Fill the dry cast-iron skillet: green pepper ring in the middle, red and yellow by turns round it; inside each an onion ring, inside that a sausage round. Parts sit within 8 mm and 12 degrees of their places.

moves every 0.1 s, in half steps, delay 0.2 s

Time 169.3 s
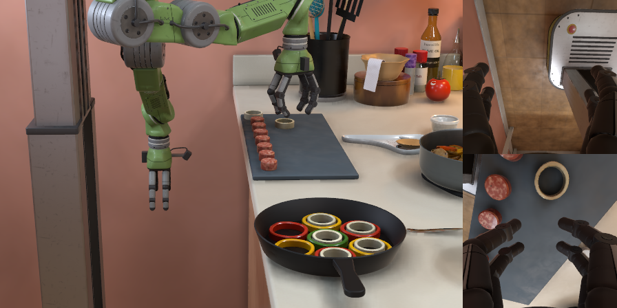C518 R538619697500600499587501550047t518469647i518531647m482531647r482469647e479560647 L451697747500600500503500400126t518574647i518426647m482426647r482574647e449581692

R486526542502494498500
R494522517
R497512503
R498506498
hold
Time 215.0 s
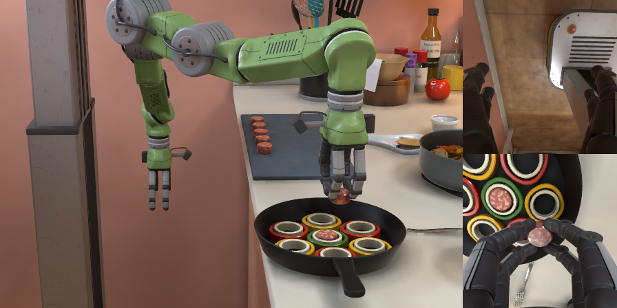C518 R547619551500600501484499599008t519488646i518512646m482512646r482488646e487565600 L451697746500600500503500400126t518574647i518426647m482426647r482574647e449576696

R481500395
R481502403
R484504427
R487508450
R493510476
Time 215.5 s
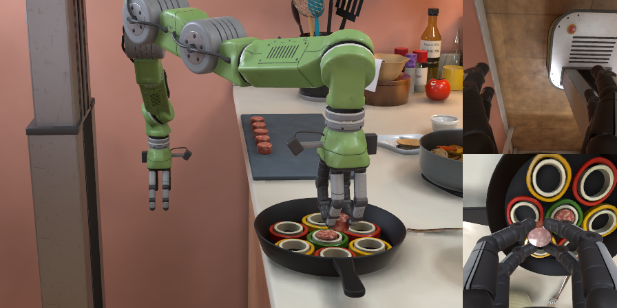C518 R543620524500600502484498599008t519488646i518512646m482512646r482489646e492560583 L451697746500600500503500400126t518574647i518426647m482426647r482574647e449576697

R495508493
R500504502
R497502503
hold
hold
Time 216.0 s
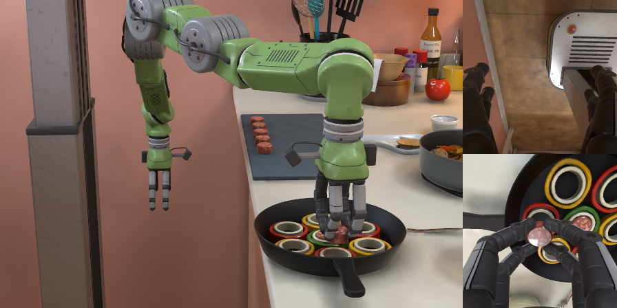C518 R542622519500600501484499599008t519488646i518512646m482512646r482489646e493559578 L451697746500600500503500400126t518574647i518426647m482426647r482574647e449576697

hold
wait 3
R497496505
hold
hold
hold
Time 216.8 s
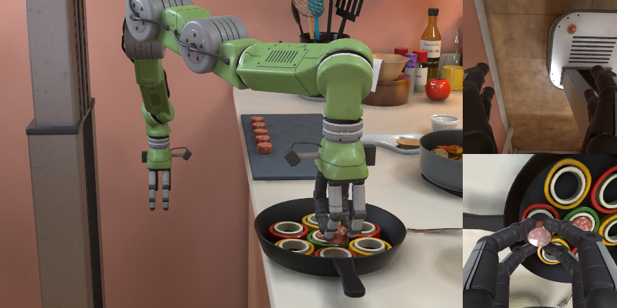C518 R542622519500600500484500599008t519488646i518512646m482512646r482489646e493559579 L451697746500600500503500400126t518574647i518426647m482426647r482574647e449576697

R498508502
R496520501
R496526501
R498524502
R500518502
R497512503
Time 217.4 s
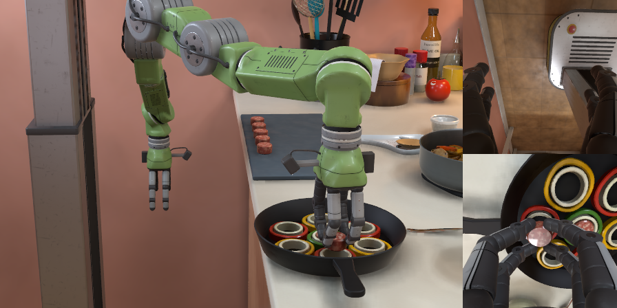C518 R542626520500600501484499599008t519488646i518512646m482512646r482489646e493560579 L451697746500600500503500400126t518574647i518426647m482426647r482574647e449576697

R498506502
Ri500495499r500504499
Rt500500499i500498499m500498499r500501499
Rt500496500i500503500m500504500r500496500
Rt500493501i500507501m500507501r500493501
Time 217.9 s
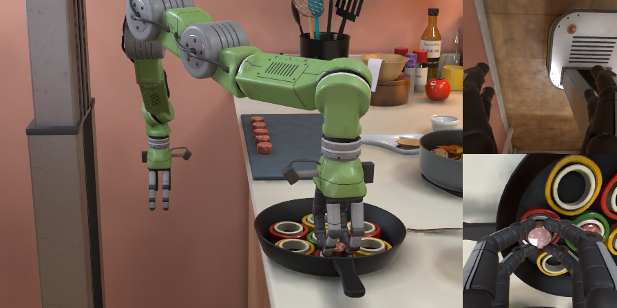C518 R542629519500600500484500599008t519488646i518512646m482512646r482488646e493561579 L451697746500600500503500400126t518574647i518426647m482426647r482574647e449576697

Ri500507501m500508501r500493501
Ri500506501
Ri500503500
Ri500501500m500501500
hold
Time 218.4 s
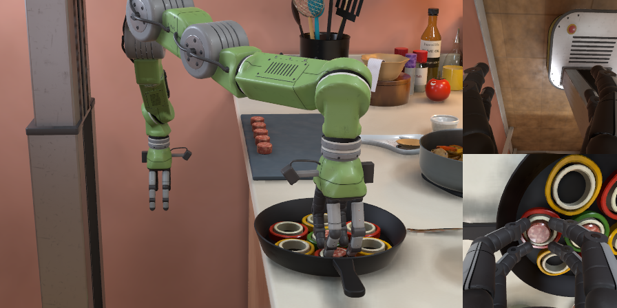C518 R542629519500600500484500599022t519481647i518519647m482519647r482481647e493561579 L451697746500600500503500400126t518574647i518426647m482426647r482574647e449576697

hold
R497478503
R500460510t500498500i500502500m500502500r500498500
R509450535
R516454565500500502500
R522468591
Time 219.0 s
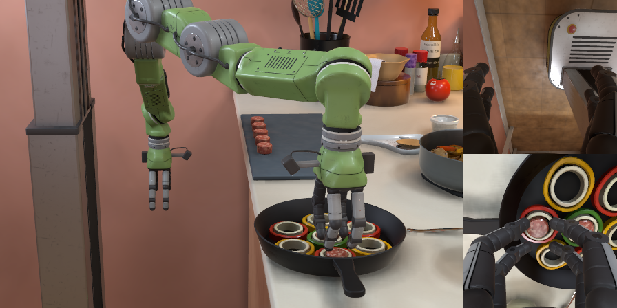C518 R542625520500600500484500599024t519480647i518520647m482520647r482480647e492560579 L451697746500600500503500400126t518574647i518426647m482426647r482574647e449576697

R525484606
R524496612
R522498612
R518500611
R516500612
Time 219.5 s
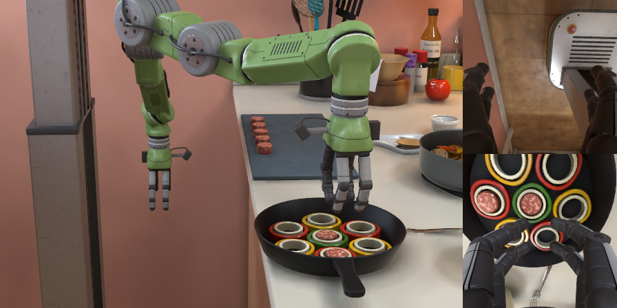C518 R548619545500600499484501599027t519479647i518522647m482522647r482479647e491563593 L451697747500600500503500400126t518574647i518426647m482426647r482574647e449576697

R513500616
R509498615
R505500614e476514550 Le500498500
R501500613
R497500614
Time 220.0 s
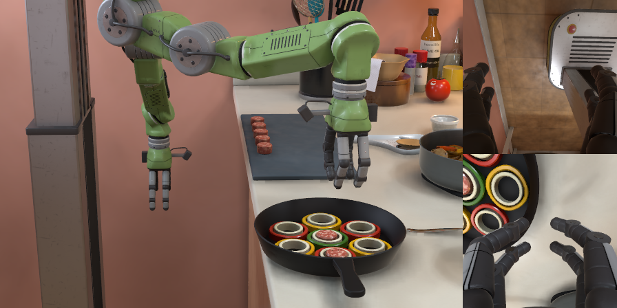C518 R552619573499600499484501599027t519479647i518522647m482522647r482479647e486566608 L451697746500600500503500400126t518574647i518426647m482426647r482574647e449576697

R492500615
R486500614
R481500613
R475500611
R469502610
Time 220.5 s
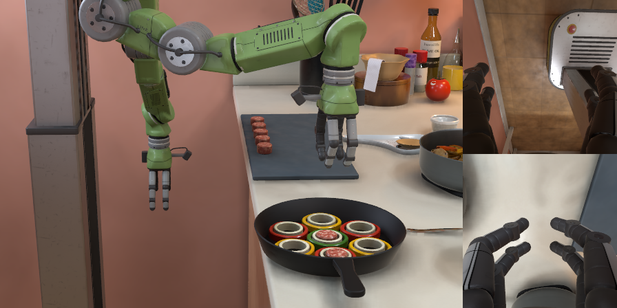C518 R551619602499600499484501599027t519479647i518522647m482522647r482479647e478568620 L451697746500600500503500400126t518574647i518426647m482426647r482574647e449576697

R463500609
R455500607
R448500601
R441500597
R436500594
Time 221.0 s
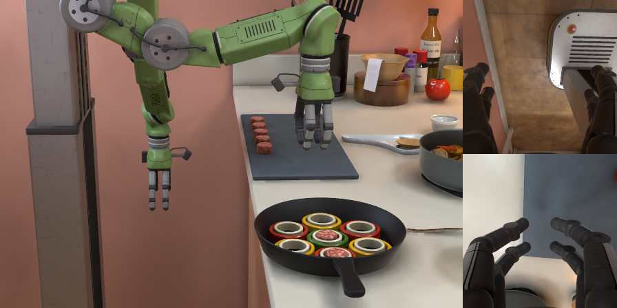C518 R542619630500600499484501599027t519479647i518522647m482522647r482479647e468567627 L451697747500600500503500400126t518574647i518426647m482426647r482574647e449576697

R429502588
R427508580
R431514568
R448522548
R467526527
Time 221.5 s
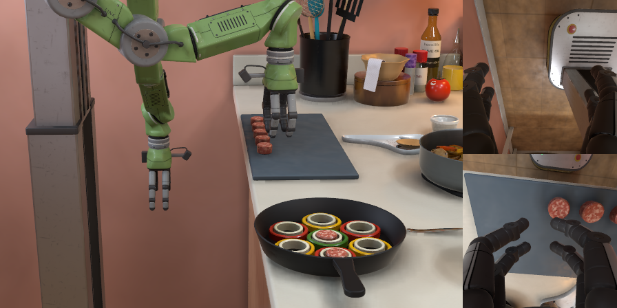C518 R527619650500600499484501599027t519479647i518522647m482522647r482479647e455566627 L451697747500600500503500400126t518574647i518426647m482426647r482574647e449576697

R483524513
R493516505
R500508502
R500504500
hold
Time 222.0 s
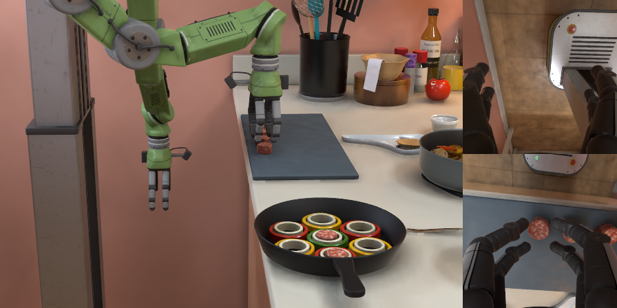C518 R519624657499600500484500599027t519479647i518522647m482522647r482479647e450567625 L451697747500600500503500400126t518574647i518426647m482426647r482574647e449576697

hold
hold
hold
R500500498
R500502498
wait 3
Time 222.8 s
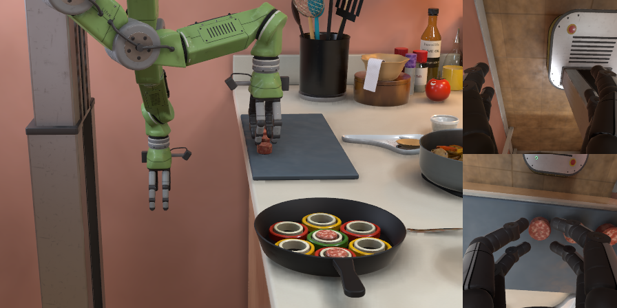C518 R519625657499600500484500599027t519479647i518522647m482522647r482479647e450567625 L451697747500600500503500400126t518574647i518426647m482426647r482574647e449576697

R500506500
R500514500
R500518500500500498500e498520500 Le500498500
R500516500e498522500 Le500496500
R498514500
R500508500
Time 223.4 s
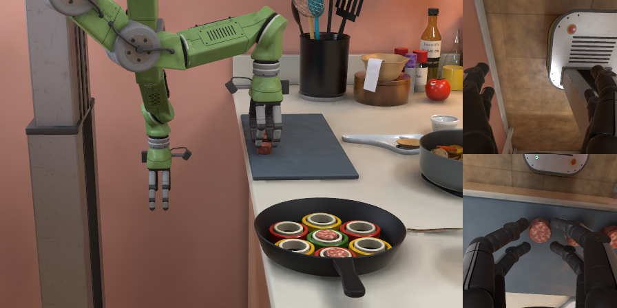C518 R520628657500600500484500599027t519479647i518522647m482522647r482479647e450569625 L451697747500600500503500400126t518574647i518426647m482426647r482574647e449576697

R500504502
R498502502
R498502500
hold
hold
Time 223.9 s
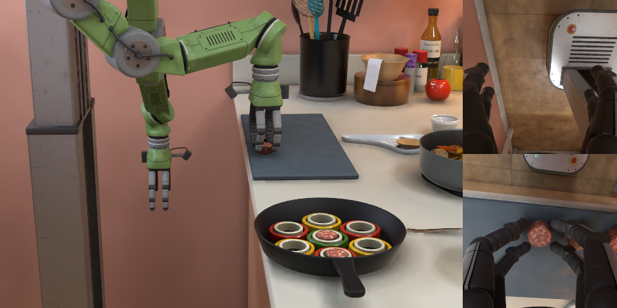C518 R520630657500600500484500599027t519479647i518522647m482522647r482479647e450571625 L451697746500600500503500400126t518574647i518426647m482426647r482574647e449576697

Rt500504500i500497500m500497500r500503500
Rt500506500i500495500m500495500r500506500
Rt500506500i500495500m500495500
Rt500506500i500495500m500495500r500506500
Rt500506500i500495500m500495500r500506500
Rt500506500i500495500m500495500r500506500
